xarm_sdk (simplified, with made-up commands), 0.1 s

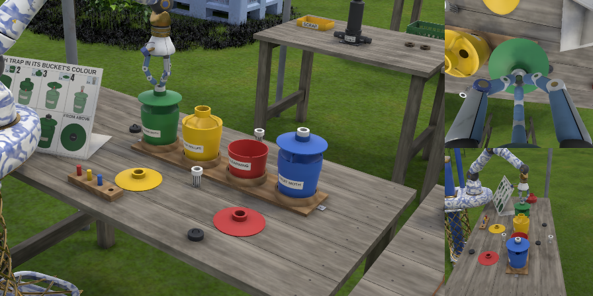R 455 -340 243, -3 1 -100, 58 81 -1, 16, tips 0 -15 146, 15 9 146, -14 8 146. Base. Camera -1126 -1125 875, 85 30 -44, 35 -93 4
arm.set_servo_cartesian([455.1, -340.1, 242.6, -179.4, -1.8, 144.4])
arm.set_gripper_position(98)
arm.move_thumb(0.0, -15.2, 146.4)
arm.move_index(14.8, 8.6, 146.2)
arm.move_middle(-14.0, 8.1, 146.4)
base.move(0.0, 0.0, 0.0)

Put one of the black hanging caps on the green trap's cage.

arm.set_servo_cartesian([455.1, -340.2, 242.8, -179.4, -1.8, 144.4])
arm.set_gripper_position(156)
arm.move_thumb(0.0, -20.8, 146.4)
arm.move_index(18.4, 10.8, 146.3)
arm.move_middle(-17.6, 10.3, 146.5)
